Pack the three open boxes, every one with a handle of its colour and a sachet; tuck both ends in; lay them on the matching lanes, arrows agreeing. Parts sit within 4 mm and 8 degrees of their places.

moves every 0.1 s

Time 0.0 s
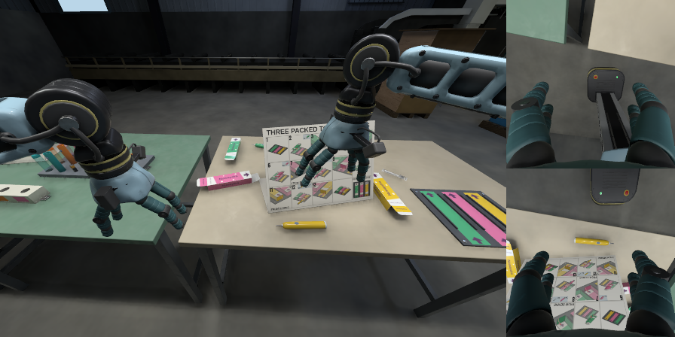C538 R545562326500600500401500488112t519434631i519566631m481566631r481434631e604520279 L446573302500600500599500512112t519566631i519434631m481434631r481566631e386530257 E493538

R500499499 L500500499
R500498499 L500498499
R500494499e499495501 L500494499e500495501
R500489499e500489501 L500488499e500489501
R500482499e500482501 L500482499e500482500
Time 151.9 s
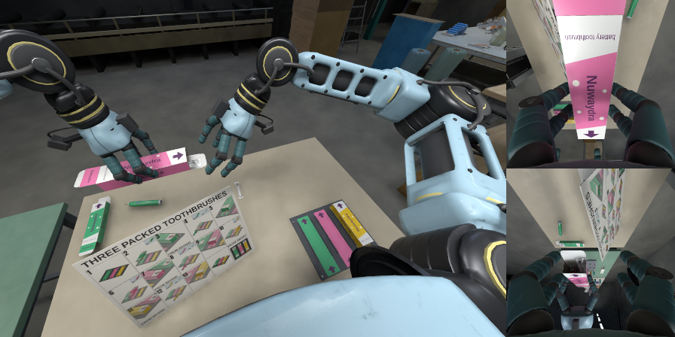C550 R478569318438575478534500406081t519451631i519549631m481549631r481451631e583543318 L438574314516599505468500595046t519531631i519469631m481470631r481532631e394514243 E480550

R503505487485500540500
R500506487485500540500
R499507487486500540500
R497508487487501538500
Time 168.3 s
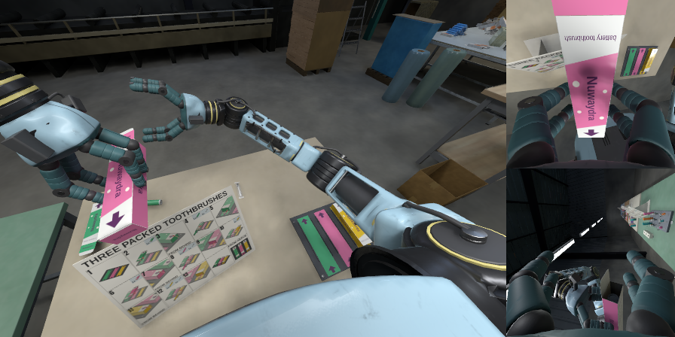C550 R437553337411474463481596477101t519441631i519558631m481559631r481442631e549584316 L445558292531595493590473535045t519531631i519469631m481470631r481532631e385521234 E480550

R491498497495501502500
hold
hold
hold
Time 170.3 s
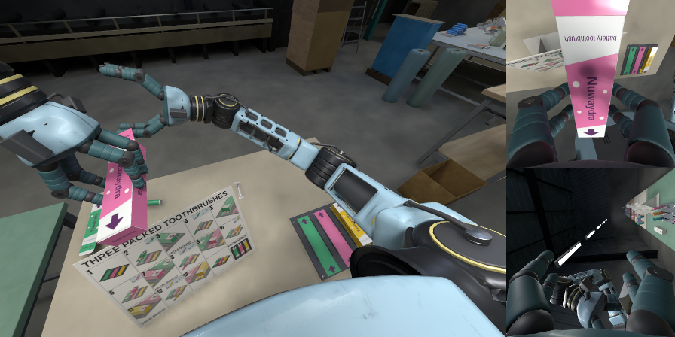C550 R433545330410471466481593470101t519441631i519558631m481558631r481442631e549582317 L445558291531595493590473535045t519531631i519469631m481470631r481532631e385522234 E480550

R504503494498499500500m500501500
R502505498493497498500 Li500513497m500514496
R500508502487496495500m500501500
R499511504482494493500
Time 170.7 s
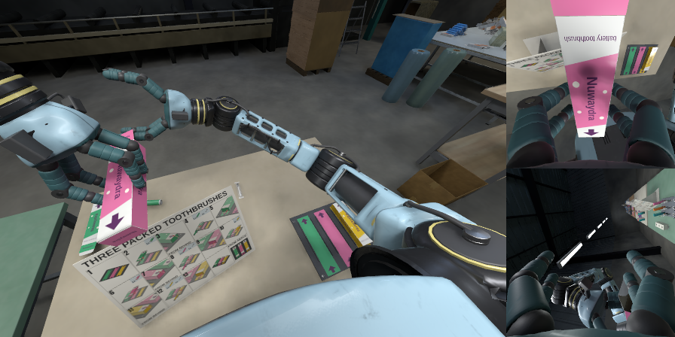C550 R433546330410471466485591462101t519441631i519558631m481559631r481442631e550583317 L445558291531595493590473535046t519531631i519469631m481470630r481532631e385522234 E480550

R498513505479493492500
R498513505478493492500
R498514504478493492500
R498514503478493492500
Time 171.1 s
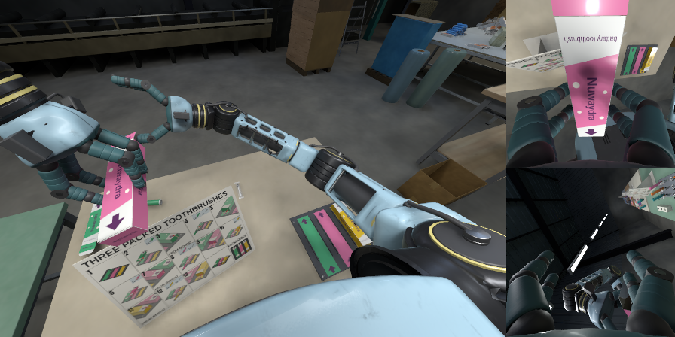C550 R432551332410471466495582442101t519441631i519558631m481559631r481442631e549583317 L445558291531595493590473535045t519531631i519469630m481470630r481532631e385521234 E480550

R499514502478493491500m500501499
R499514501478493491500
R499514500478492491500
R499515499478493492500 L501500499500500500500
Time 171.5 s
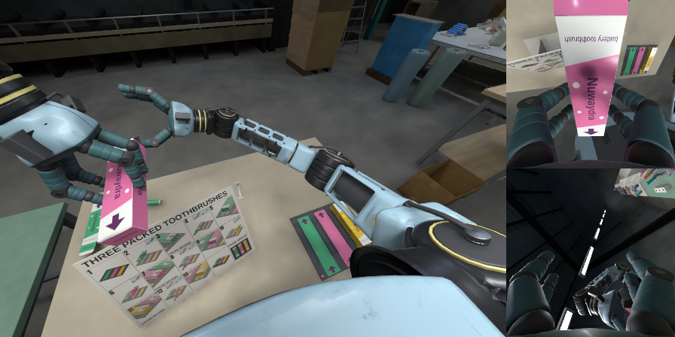C550 R431556333410472466507566425101t519441631i519558631m481560630r481442631e549583317 L445558291531595493590473535045t519531631i519469630m481470630r481532631e385521234 E480550

R499515498478493492500
R499515497478493492500
R500515496477493492500m500499501
R500515494477493491500
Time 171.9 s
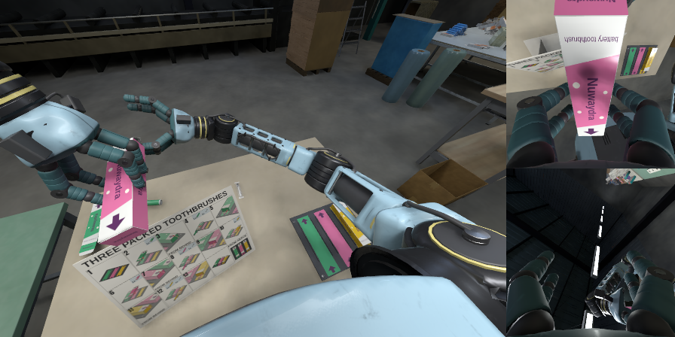C550 R431560332410471466518546413101t519441631i519558631m481560631r481442631e548584316 L445558291531595494590473535045t519531631i519469630m481470630r481532631e385521234 E480550

R501515492477493491500
R502513492480493492500
R502509492484495494500
R503503493495498498500
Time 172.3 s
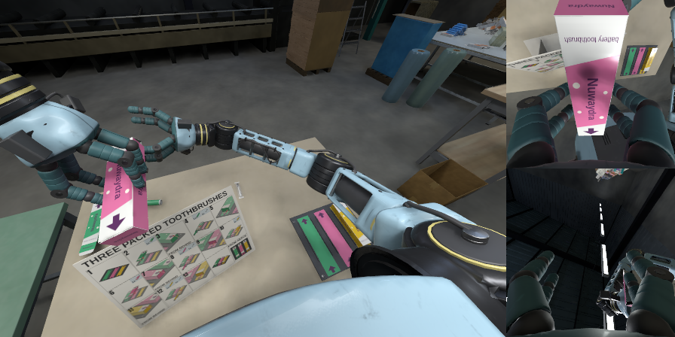C550 R431564330410472466526526407101t519441631i519558631m481559631r481442631e550584316 L445558292531595494590473535045t519531631i519469630m481470630r481532631e385521234 E480550

R504496494505501502500m500499500
R506491495514504506500
R507487495519506508500
R507486496522507509500m500502500
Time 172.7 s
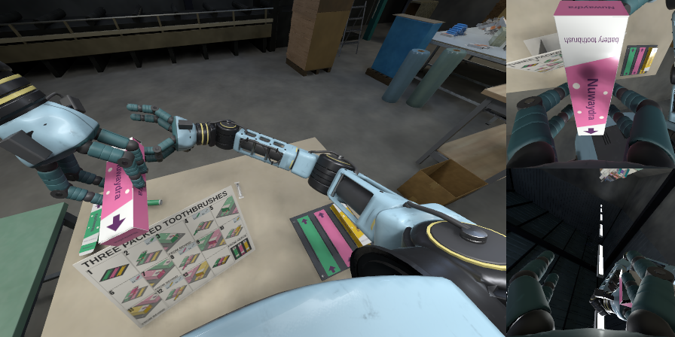C550 R432562329410471466521540411101t519441631i519558631m481555632r481442631e551585316 L445558291531595494590473535045t519531631i519469630m481470630r481532631e385521234 E480550

R507485496524508509500m500504499
R506485496525508509500
R506485495525508509500m500506498
R507486494524507510500m500507498
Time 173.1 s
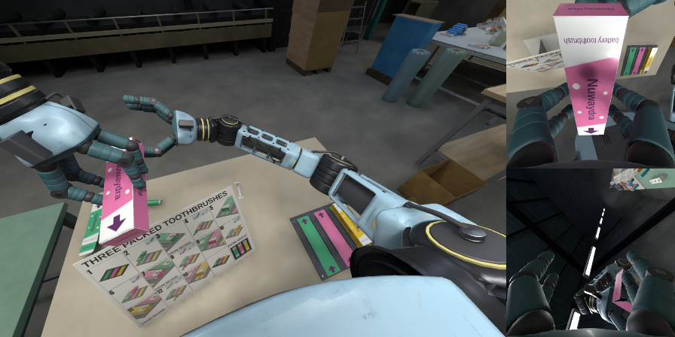C550 R434558329410472466509563423101t519441631i519558631m481556632r481442631e552585316 L445558291531595494590473535045t519531631i519469630m481470630r481532631e385521234 E480550

R507487493524507510500
R507487492523507510500m500507499e504501500 Li500512499
R507488492522507509500m500505499e505500500
R506495495516505506500e504501499
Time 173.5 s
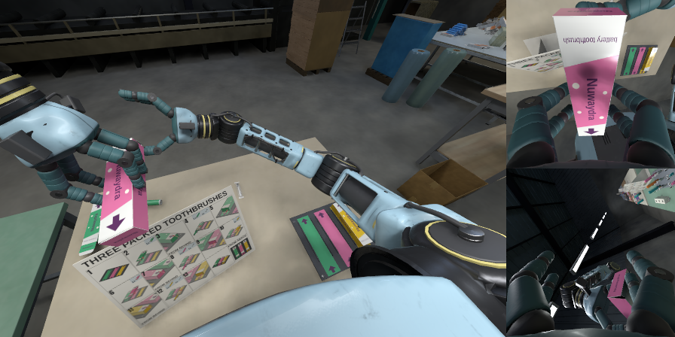C550 R435555327410471466497580440101t519441631i519558631m481561631r481442631e554586315 L445558291531595494590473535046t519531631i519469631m481470630r481532631e385522234 E480550

R505501498511503504500
R502502501511500505500
R500499503514499506500m500501500
R499494503516498507500m500498500
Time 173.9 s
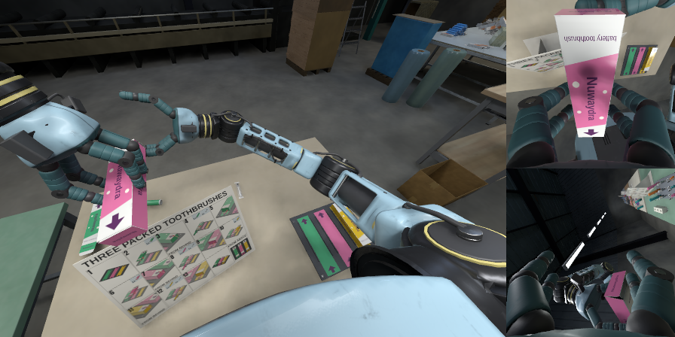C550 R436555327412471463492587451101t519441631i519558631m481563630r481442631e553587315 L445558292531595493590473535046t519531631i519469631m481470630r481532631e385522234 E480550

R499491502515498506500m500497501
R499489500513499506500m500496501 Li500514498
R499489498512499506500
R500489496511499505500
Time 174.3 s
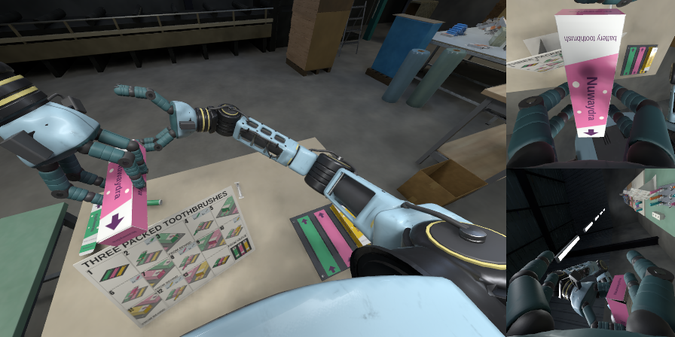C550 R435552327414471457487592464101t519441631i519558631m481559631r481442631e549585315 L445558291531595493590473535046t519531631i519469631m481470630r481532631e385522234 E480550

R501490494510499505500
R502490493509500505500
R503490492509500505500
R504492490
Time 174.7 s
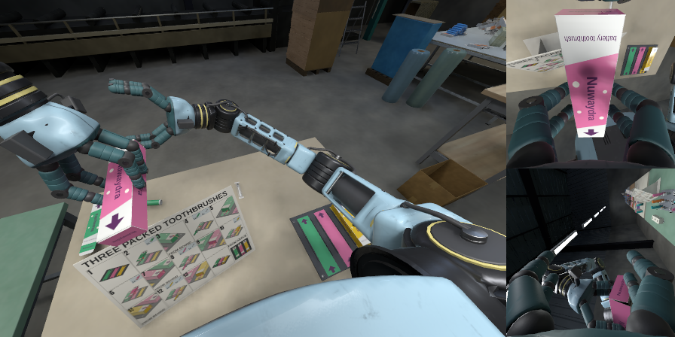C550 R435549326416471454482595473101t519441631i519558631m481559631r481442631e548584316 L445558291531595493590473535046t519531631i519469631m481470630r481532631e385522234 E480550

R505494489
R505497490
R504498491
hold
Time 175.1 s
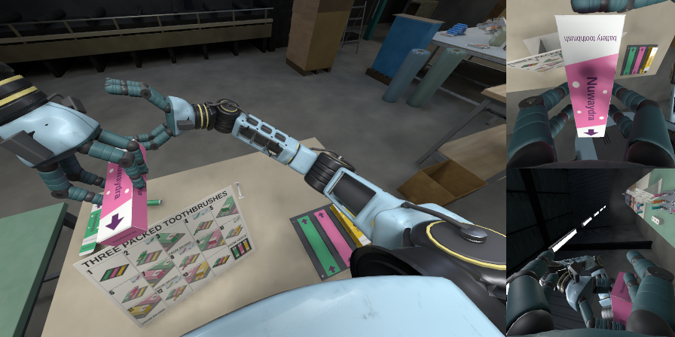C550 R436548323416471454481595475101t519441631i519558631m481559631r481442631e549585316 L445558291531595493590473535046t519531631i519469631m481470630r481532631e385522234 E480550

R503499497
R503499507
R504499516
R509498525
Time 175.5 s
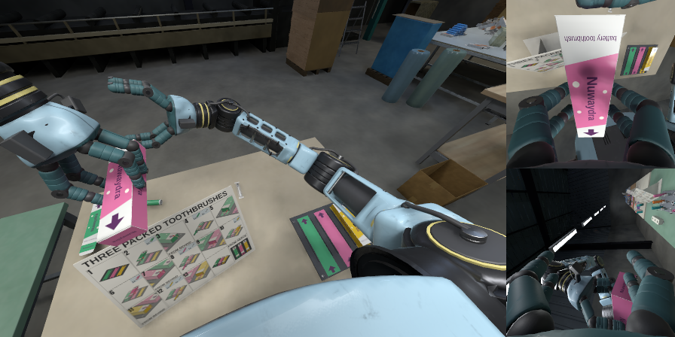C550 R437548326416471454481595475101t519441631i519558631m481559631r481442631e549584316 L445558292531595493590473535046t519531631i519469631m481470630r481532631e385522234 E480550

R515499529
R525505529
R533511527
R535514521
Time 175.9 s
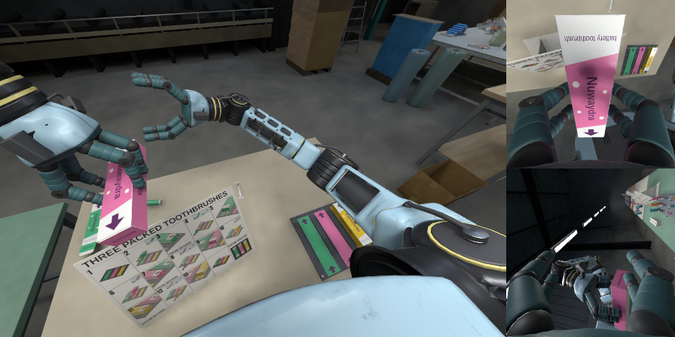C550 R444550334416472454481595475101t519441631i519558631m481559631r481442631e551583317 L445558291531595493590473535046t519531631i519469631m481470630r481532631e385522234 E480550

R531513516
R521509509
hold
R505502501
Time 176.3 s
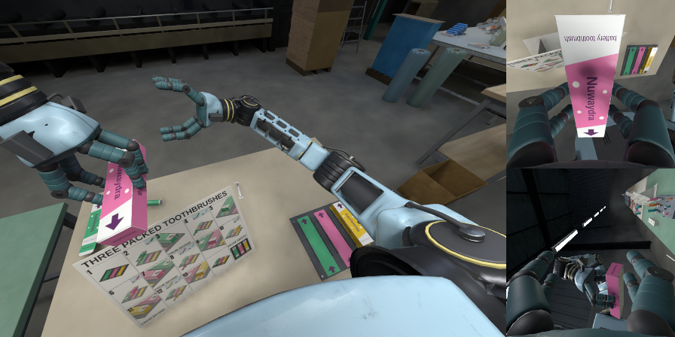C550 R450553338416471454481595475101t519441631i519558631m481559631r481442631e555585316 L445558291531595493590473535046t519531631i519469631m481470630r481532631e385522234 E480550

hold
hold
hold
hold
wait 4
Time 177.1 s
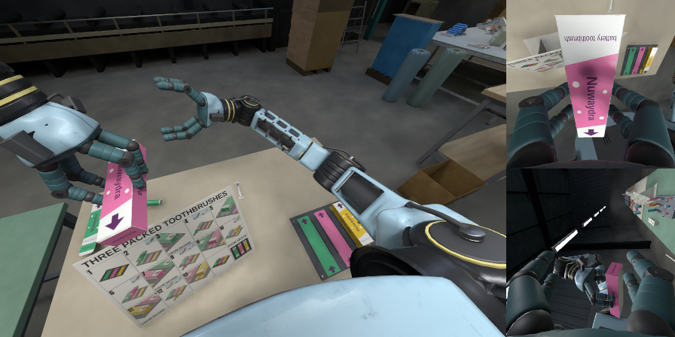C550 R450553338416471454481595475101t519441631i519558631m481559631r481442631e555585316 L445558291531595493590473535046t519531631i519469631m481470630r481532631e385522234 E480550

B500499498
B500497491
R502499499 B501494482
B502490471
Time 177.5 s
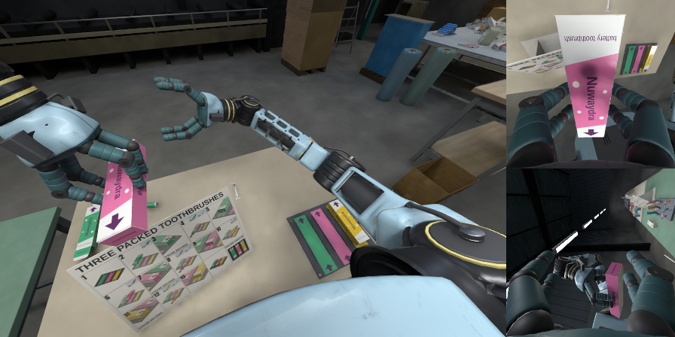C550 R450553338416472454481595475101t519441631i519558631m481559631r481442631e554585317 L445558292532595493590473535046t519531631i519469631m481470630r481532631e385522233 E480550

B502487462
B502484452
B502481444
B502478436
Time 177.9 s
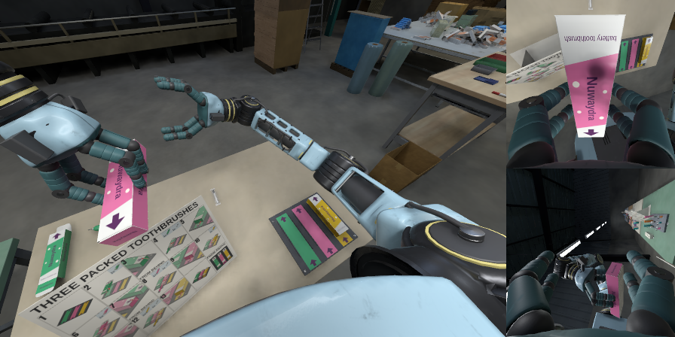C550 R450553338416471454481595475101t519441631i519558631m481559631r481442631e552585316 L446558292531595493590473535046t519531631i519469631m481470630r481532631e384521230 E480550

B502476430
B503474425
B503473421
B503472417
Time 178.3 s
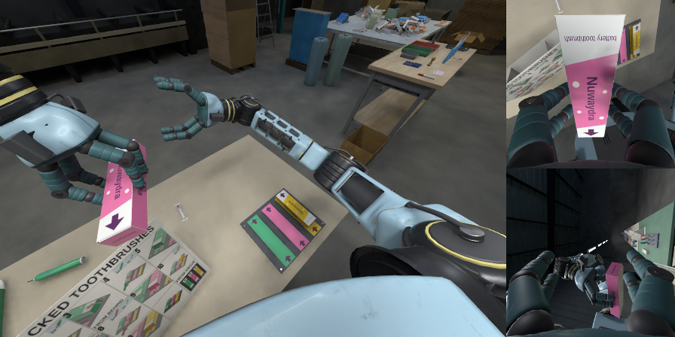C550 R450553338416471454481595475101t519441631i519558631m481559631r481442631e551585317 L445558291531595493590473535046t519531631i519469631m481470630r481532631e384522229 E480550

B502471414
B503470414
B503470415
B503471417
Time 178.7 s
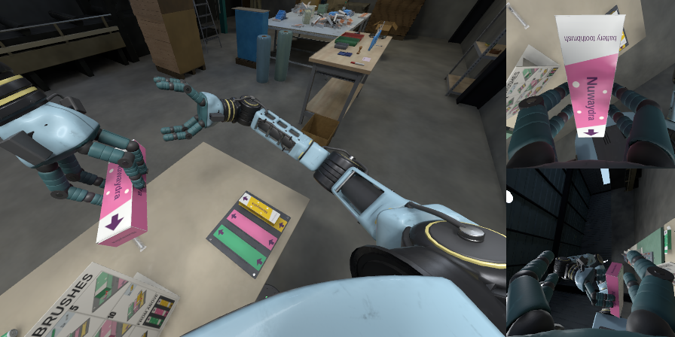C550 R450553338416471454481595475101t519441631i519558631m481559631r481442631e551585316 L445558291531595493590473535046t519531631i519469631m481470630r481532631e383522229 E480550

B502473419
B502474424
B502476429
B502478436
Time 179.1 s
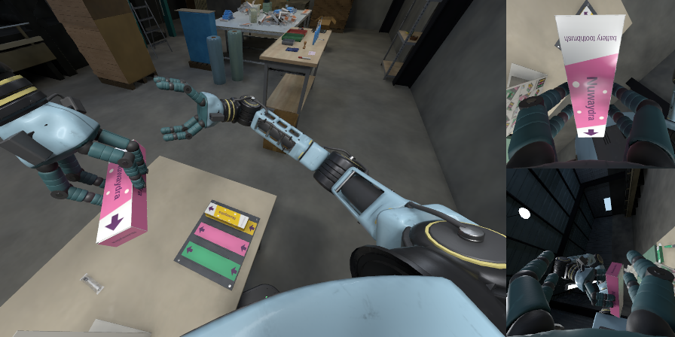C550 R450553338416471454481595475101t519441631i519558631m481559631r481442631e551585316 L445558291531595493590473535046t519531631i519469631m481470630r481532631e383522230 E480550

B502481443
B502483451
B502486460
L499500498 B502490470
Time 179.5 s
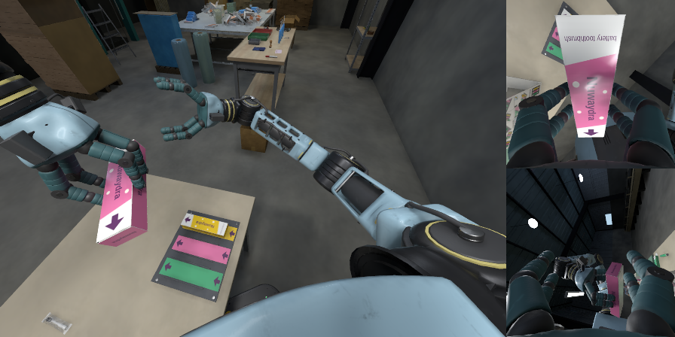C550 R450553338416471454481595475101t519441631i519558631m481559631r481442631e553585316 L445558291531595493590473535046t519531631i519469631m481470630r481532631e384522232 E480550

B501493480
B500497489
hold
hold
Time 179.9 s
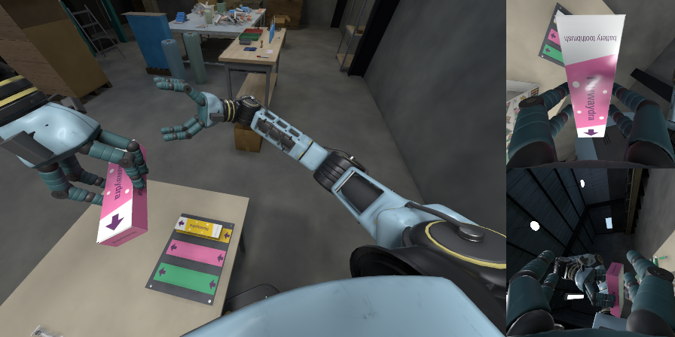C550 R450553338416471454481595475101t519441631i519558631m481559631r481442631e555585316 L445558291531595493590473535046t519531631i519469631m481470630r481532631e385522234 E480550

hold
R501499499
hold
hold
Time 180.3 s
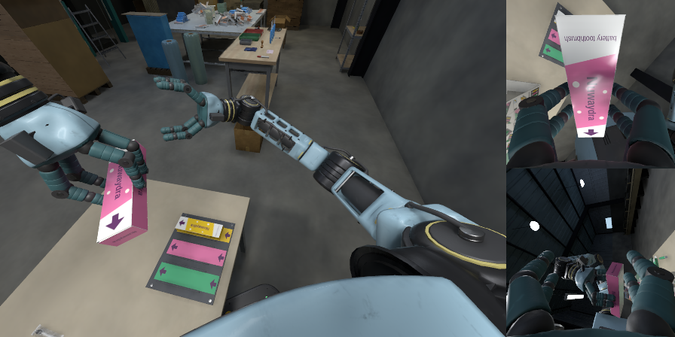C550 R450553338416471454481595475101t519441631i519558631m481559631r481442631e555584316 L445558292531595493590473535046t519531631i519469631m481470630r481532631e385522234 E480550

hold
hold
Li500514497
hold
hold
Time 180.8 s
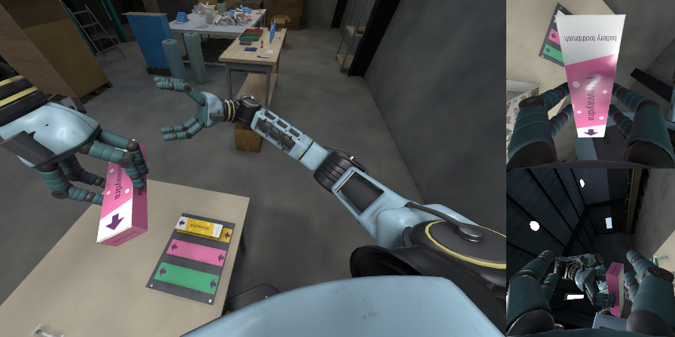C550 R450553338416471454481595475101t519441631i519558631m481559631r481442631e555585316 L445558291531595493590473535046t519531631i519469631m481470630r481532631e385522234 E480550

R520499502507499487500t500502500i500498500m500498500r500503500 L504515499500510500500
R539499505513498474500t500512500i500488500m500488500r500513500 L507532499500521499500
R556503506520497463500 L510545499500529499500
R565508504524496459500t500511500i500489500m500489500r500512498 L512551500500533499500
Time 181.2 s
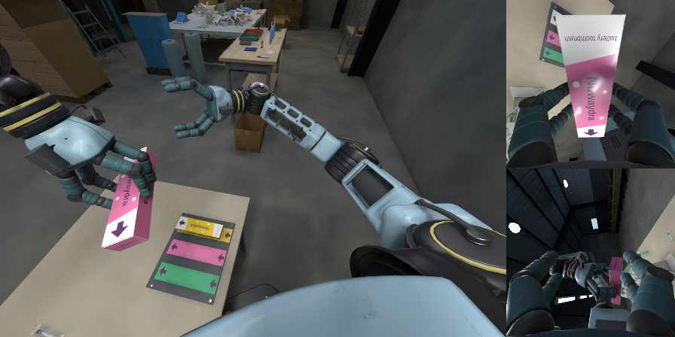C550 R458554339413492450500599485084t519450631i519551631m481551631r481450631e564577319 L447566291530595488594472521046t519531631i519469631m481470630r481532631e385524237 E480550

R568514501527495457500t500510492i500489492m500489493r500512489 L512552500500534499500e504516526
R569518498528494457500t500512487i500488487m500488488r500515485 L511553499500535498500e506516527
R568520496529493457500t500516482i500483482m500483482r500516483 L510553498500535498500
R568521495530493457500t500513486i500486485m500486485r500512487 L510553498500535498500
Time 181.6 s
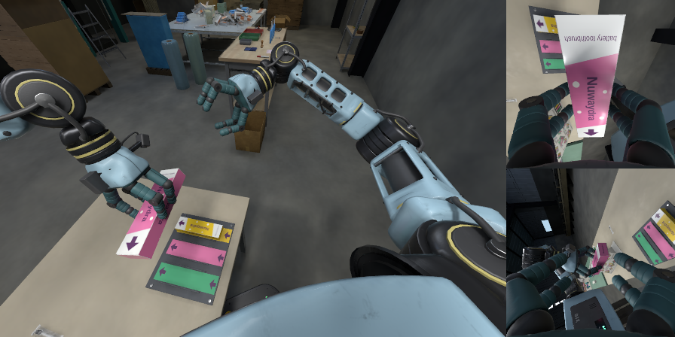C550 R478560339424543451542590513055t519465620i519536621m481537622r481466619e576561320 L449582291526594477595471486046t519531631i519469631m481470630r481532631e386529245 E480550

R568521494531493458500t500510490i500489489m500489488r500508491 L510553498500535498500
R568522494531492458500t500503496i500496495m500496495r500503496 L511553499500535499500
R568523493531492458500t500502497i500498497m500497497r500502497 L511554499500535499500
R566523493531492458500t500501500i500499500m500499500r500501500 L511553499500534499500e518521531
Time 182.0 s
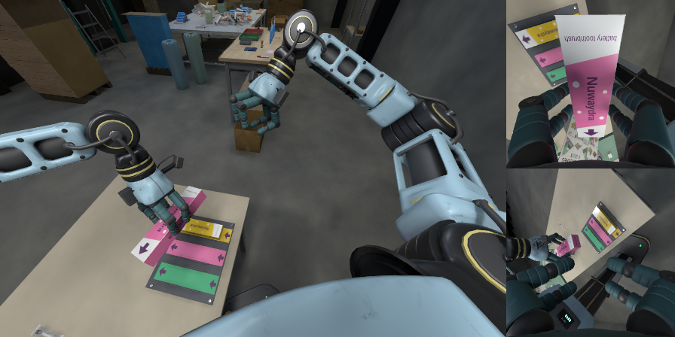C550 R499568338454582467572556541037t519474610i519527611m481527611r481474611e584552318 L452598291517593469583469453046t519531631i519469631m481470630r481532631e390536255 E480550

R562521493529493461500t500503498i500496498m500496498r500504498 L511553498500534499500e520521530
R555519494527494465500t500501499i500498499m500499499r500502499 L510553498500534499500e522521529
R543515494521495473500t500503498i500496498m500496498r500504498 L510553498500535499500e523524528
R531511496515496480500t500499500i500501499m500501499r500498500e508490495 L510553498500535499500e525525526
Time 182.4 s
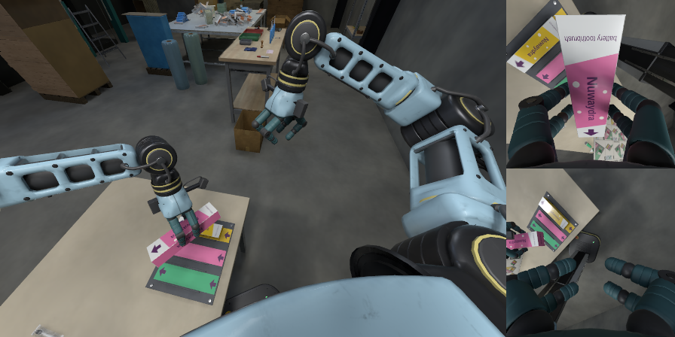C550 R517574337489599492582514556032t519476609i519524610m481525610r481477609e589548315 L455615291505593464560468427046t519531631i519469631m481470630r481532631e396542264 E480550

R518506497509497488500i500501500 L511553498500535499500e527527526
Rt500498501 L511554498499535499500e528527524
L511553498499535499500e530527522
L511553498499535500500e531527520
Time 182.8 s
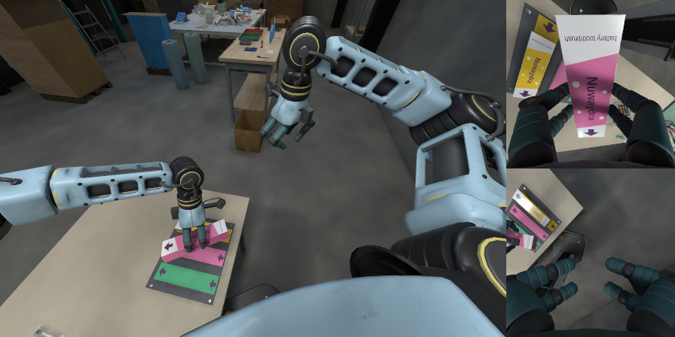C550 R522576337499600500581501559033t519475609i519525610m481525609r481475609e591546314 L458631291493592462529466411046t519531631i519469631m481470630r481532631e404551271 E480550

R500499498500500499500 L510552498500534500500e532527518
L510550498500533500500e533526516
L509545498500530500500
L508538498500525500500
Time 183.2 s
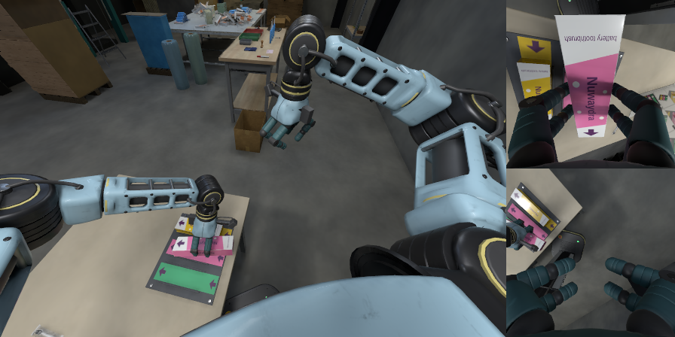C550 R522576336500600500581500559034t519475609i519525610m481525609r481475609e591545314 L461647291480592466497465406046t519531631i519469631m481470630r481532631e414559277 E480550

L506529498500519499500
L504520498501513499500
hold
L500505498501504500500
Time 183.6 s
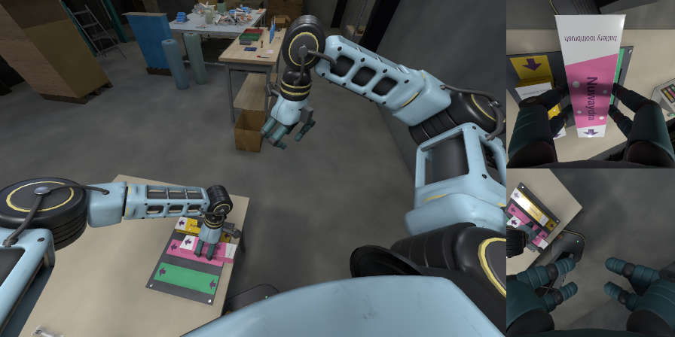C550 R522576336500600500581500559034t519475609i519525610m481525609r481475609e590545314 L462655291474592470481465408046t519531631i519469631m481470630r481532631e419563278 E480550

Lm500514498
L500500499
hold
hold
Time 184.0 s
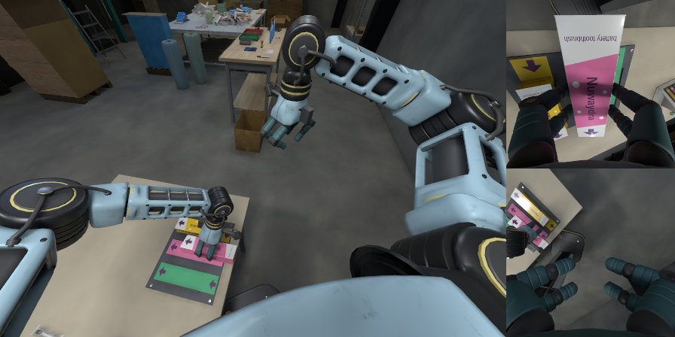C550 R522576337500600500581500559034t519475609i519525610m481525609r481475609e590545314 L463655291474592471479465409046t519531631i519469631m481470631r481532631e419563278 E480550

hold
hold
R498499498 L499499498
R497499498 L498499498
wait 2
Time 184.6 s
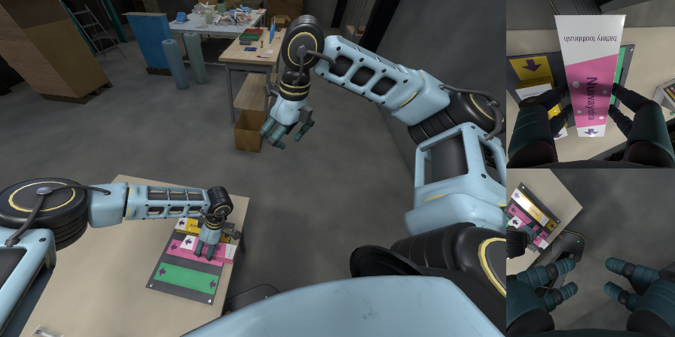C550 R521576336500600500581500559034t519475609i519525610m481525609r481475609e590545314 L462655291474592471479465409046t519531631i519469631m481470631r481532631e419563278 E480550

R499500498
hold
hold
L486504501
L473508504
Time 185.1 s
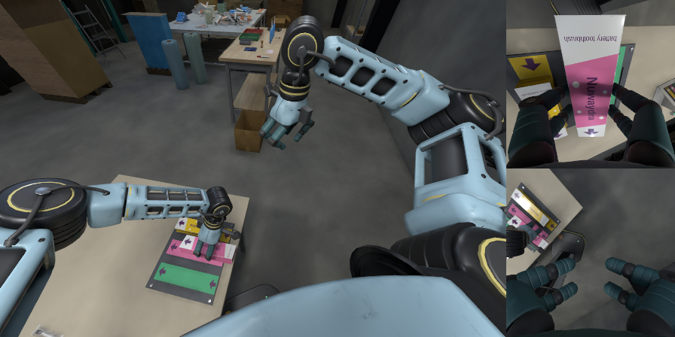C550 R521576336500600500581500559034t519475609i519525610m481525609r481475609e590545314 L461655291474592471479465409046t519531631i519469631m481470631r481532631e419563278 E480550

R499499498 L461511506
L456512507
L456512506501500501500
L459512505503499501500
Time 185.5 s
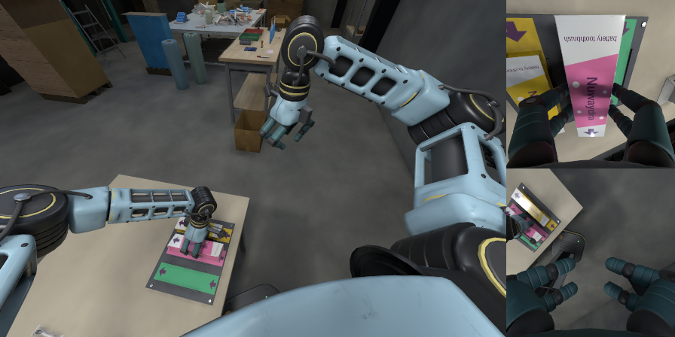C550 R521576336500600500581500559034t519475609i519525610m481525609r481475609e590545314 L448659294474592471480465409046t519531631i519469631m481470631r481532631e413563275 E480550

L468512503508499500500
L477511500514500498500
L487511496519500496500e475498484
L493511494522500495500e473504480
